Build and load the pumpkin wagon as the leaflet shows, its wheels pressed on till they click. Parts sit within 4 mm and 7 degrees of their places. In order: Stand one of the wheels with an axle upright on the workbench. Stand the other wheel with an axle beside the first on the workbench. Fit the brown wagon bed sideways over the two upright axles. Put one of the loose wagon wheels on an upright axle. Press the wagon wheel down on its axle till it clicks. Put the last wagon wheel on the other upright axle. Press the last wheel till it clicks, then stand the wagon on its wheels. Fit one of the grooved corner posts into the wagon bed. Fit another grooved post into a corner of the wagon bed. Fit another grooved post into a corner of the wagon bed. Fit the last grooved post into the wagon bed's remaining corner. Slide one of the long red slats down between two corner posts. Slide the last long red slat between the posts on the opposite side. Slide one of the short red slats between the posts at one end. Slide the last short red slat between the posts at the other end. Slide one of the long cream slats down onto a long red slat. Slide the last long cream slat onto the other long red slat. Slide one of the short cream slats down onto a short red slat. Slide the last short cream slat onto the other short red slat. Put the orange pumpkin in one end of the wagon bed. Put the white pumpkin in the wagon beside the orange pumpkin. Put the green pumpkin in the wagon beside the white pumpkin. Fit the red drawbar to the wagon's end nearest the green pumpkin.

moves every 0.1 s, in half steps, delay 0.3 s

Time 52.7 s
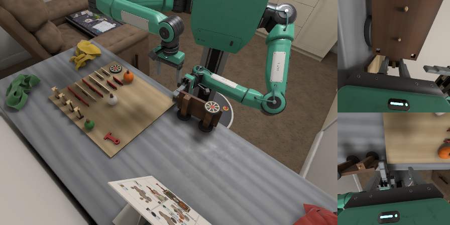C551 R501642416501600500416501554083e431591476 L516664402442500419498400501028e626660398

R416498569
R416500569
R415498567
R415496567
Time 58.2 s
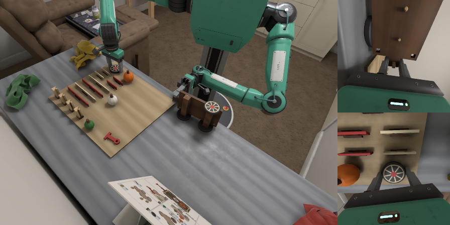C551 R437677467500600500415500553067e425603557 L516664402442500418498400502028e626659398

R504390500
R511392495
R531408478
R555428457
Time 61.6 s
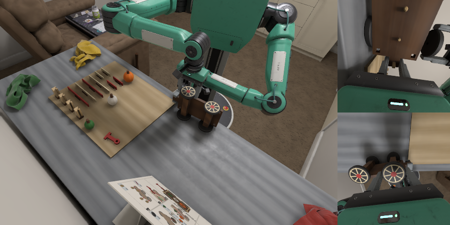C551 R527645393500600500415500553067e452597448 L516664402442500419498400501028e626659398

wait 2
R501506502499500498500
R502514499
R502516499
R503512501
R502510503
R502508503
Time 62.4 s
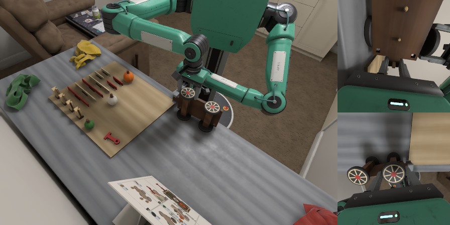C551 R527647393501600500416501553067e452598448 L516664402442500419498400501028e626659398

hold
hold
hold
R501498502500500500510
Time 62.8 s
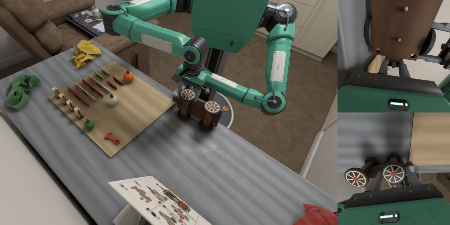C551 R527650393501600500415501553067e452599448 L516664402442500419498400502028e626659398

R501498502500500500509
hold
hold
R501492502498500501504
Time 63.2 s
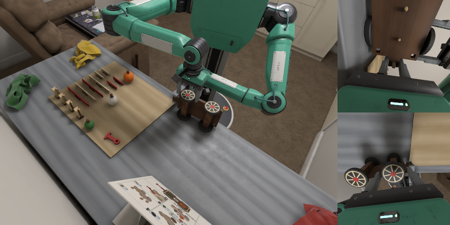C551 R527650393501600500415501553076e452599448 L516664402442500419498400501028e626659398

R501482502
R501480502
R501486502
R501492502
hold
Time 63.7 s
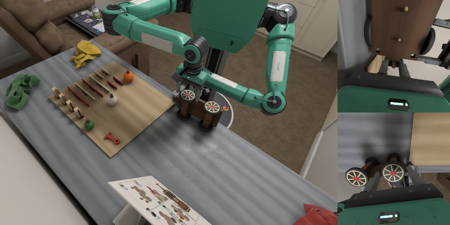C551 R527648393500600499415501553080e452599448 L516664402442500419498400501028e626659398

hold
R501498502500500500464
hold
hold
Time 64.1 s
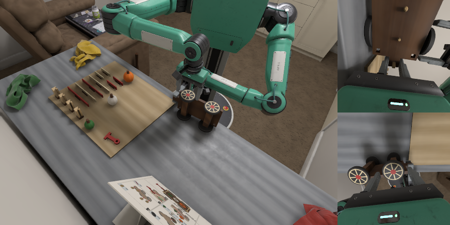C551 R527647393500600500415501553080e452598448 L516664402442500419498400501028e626659398

hold
hold
hold
R501504502
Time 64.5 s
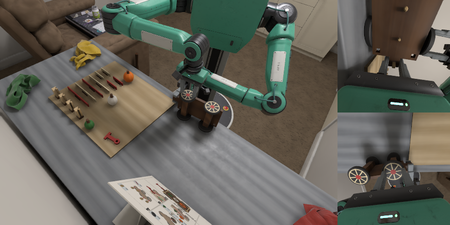C551 R527647393500600500415501553044e452598448 L516664402442500419498400501028e626659398

R501512502
R502520503
R502528503
R501532502
hold
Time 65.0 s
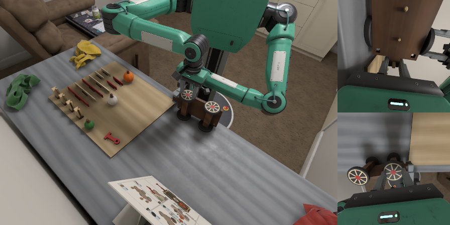C551 R527647393500600499416501553044e452598448 L516664402442500419499400501028e626659398

hold
R501514502
R501498502502500499532
R503496501
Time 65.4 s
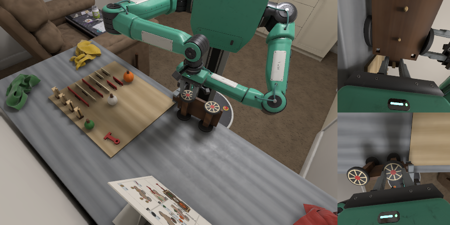C551 R527647393500600499416501554044e452598448 L516664402442499419499400502028e626659398

R502496503
hold
R502496503
R503508501
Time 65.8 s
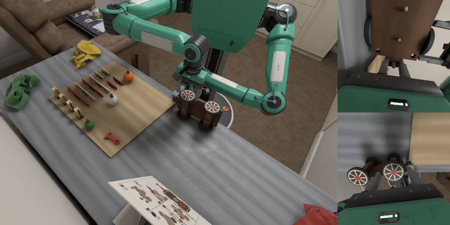C551 R527647393500600500416500553076e452598448 L516664402442500418498400502028e626659398

R503518501
R501516502
hold
hold
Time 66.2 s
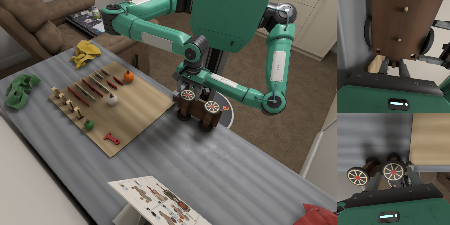C551 R527649393501600500416501553076e452599448 L516664402442500419498400501028e626659398

R501498502500500500460
R501500502500500500460
R501500502500500500460
R501500502500500500490
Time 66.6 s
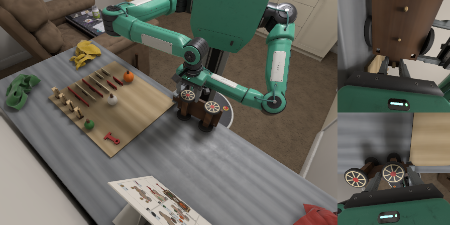C551 R527650393501600500415501553068e452600448 L516664402442500419498400501028e626659398

R501500502500500500490
R501500502500500500490
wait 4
R501494502e502492499
R501490502
R501490502
hold
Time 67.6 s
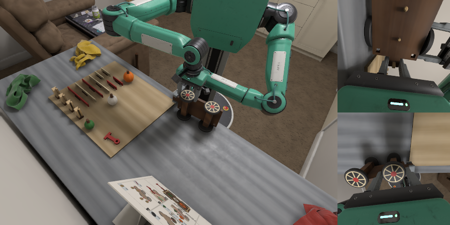C551 R527650393501600500416501553067e452599448 L516664402442500419498400502028e626659398

R501492502
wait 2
R501498502
R501502502500500500513
R501502502
hold
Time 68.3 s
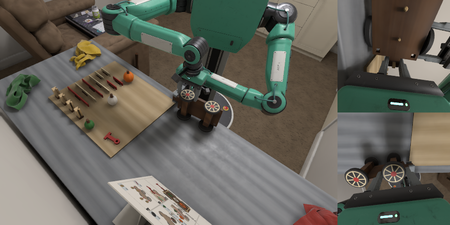C551 R527649393501600500416501554067e452599448 L516664402442499419498400502028e626659398

hold
hold
hold
hold
R499470503
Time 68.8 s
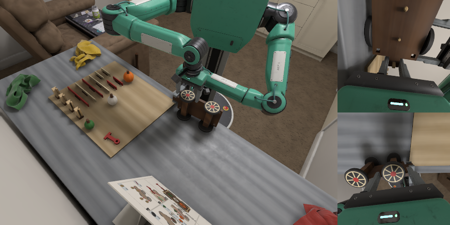C551 R527650393501600500416501554080e452599448 L516664402442500419498400501028e626659398

R487448501500500500460
R448458498498502501460
R411486496500504500466
R390500493500504500500
R387504492500504500500
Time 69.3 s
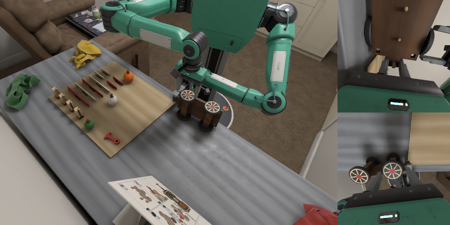C551 R522643392501600499416501554048e450596451 L517664402442500419499400501028e626659398

R389504494501504502500
R389502494501504502500 L502494503499502498500
R390502492498504501500 L500484507503508498500
R389502491498504501500e472500542 L495472510508514497500
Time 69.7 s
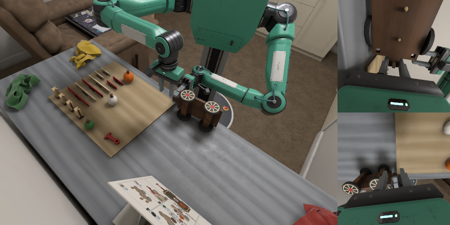C551 R498644391501600500417501556036e439598462 L516664402442500418498400501028e626659398

R389504491499506503500e476498540 L488474510515518490500
R390502492 L484482508521518481500
R390502492500504500500 L484488501524514478500
R390502492500504500500 L483494496524510475500
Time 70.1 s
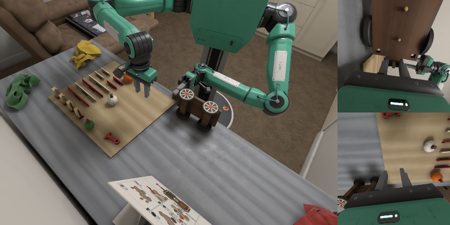C551 R474645389501600500419501559036e433598472 L515661403435507424496400494028e628656396

R390502492499504503500 L483496489526506474500
R392502491499504503500 L484496486526504474500
R390502492498506501500 L487498484526502474500
R390504492 L487498484525500472500e475462483
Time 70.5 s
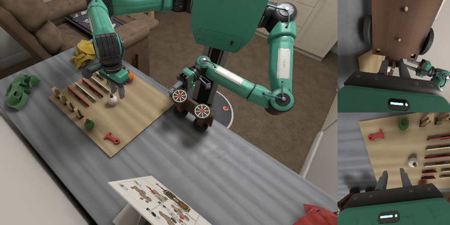C551 R453646387501600500421501561036e430599477 L511660403432530433481405477028e627651393

R390506492499504503500 L486500483525500472500e471462485
R395512492501504502500 L486500483524500475500e475466487
R411532491501504502500 L487502484524500475500e473468491
R432554494 L489502483526500474500e470470494
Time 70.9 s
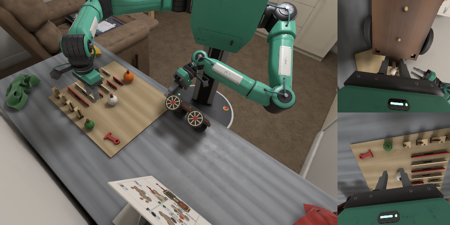C551 R426647385501600500423501564036e429600478 L507661398441558444462419456028e621642389

R465560497499502503500 L487504484526500474500e467476497
R490550499 L487506484526502474500e467480500
R503526501498500501500 L490508485526502474500e463478502
L490508485526500474500e462480503
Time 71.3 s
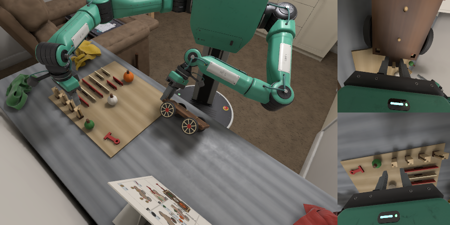C551 R411657384501600501425500566036e431603475 L504662394453578458449437441028e615637388

L489510486524500475500e457482507
L489512486524500475500e456484509
L490512488525500476500e455486512
L492514488525500476500e452488514
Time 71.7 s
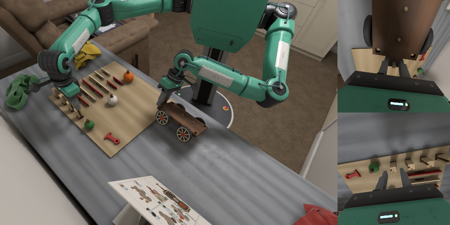C551 R411661384500600500424500566036e430605476 L501665391469592476439461431028e607633389

L495512492522500479500e453490516
L496510493518500484500e462492515
L498506497512498490500e472494511
L501504497507500493500
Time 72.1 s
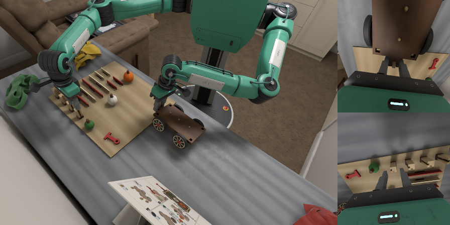C551 R411661384500600500425500566036e430605476 L498669388486599495434486426028e597630392

L502504499506500494500
L501502497504498495500
hold
L503498501500500500500
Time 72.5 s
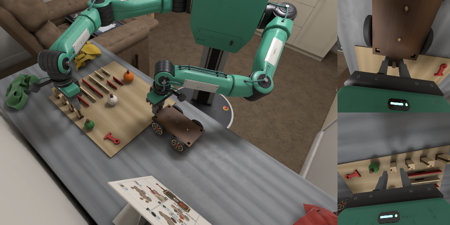C551 R411661384500600500425500566036e430605476 L498670387492600502433496426028e594629393

hold
hold
R503498501
hold
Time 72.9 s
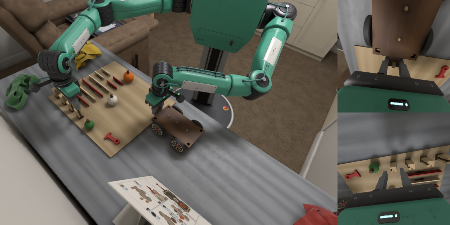C551 R411661384500600500425500566036e430605476 L498671387494600504433499425028e592629394

R504496502500508500500 L501498502501500502518
R504492502500522500500
R503490501500538500500
R503492501500550500500
R503496501500558500500
